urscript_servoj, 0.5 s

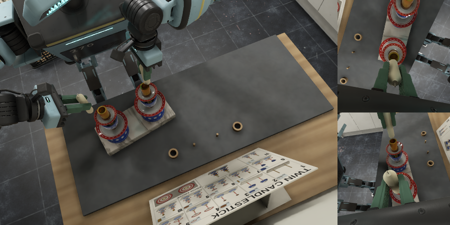R joints 132 45 -75 104 -47 70 -38, 455 -70 280, -14 75 -65, 98 18 0, 19. L joints 153 37 -86 106 -58 94 -6, 433 120 281, 3 -16 -99, -98 -18 0, 19. Torso joints 339. Base. Camera 886 70 916, -43 9 -90, 37 92 -8
servoj([2.3079, 0.7847, -1.3070, 1.8203, -0.8165, 1.2137, -0.6673]) # right
rq_move(211) # right
servoj([2.6647, 0.6498, -1.5041, 1.8498, -1.0207, 1.6463, -0.1058]) # left
rq_move(210) # left
set_torso([0.339])
set_base([0.000, 0.000, 0.0000])

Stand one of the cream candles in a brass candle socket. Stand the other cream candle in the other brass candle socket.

servoj([2.3328, 0.7112, -1.3507, 1.7967, -0.8325, 1.1534, -0.6505]) # right
rq_move(255) # right
servoj([2.6586, 0.6206, -1.5045, 1.8420, -1.0289, 1.6323, -0.0892]) # left
rq_move(255) # left
set_torso([0.337])
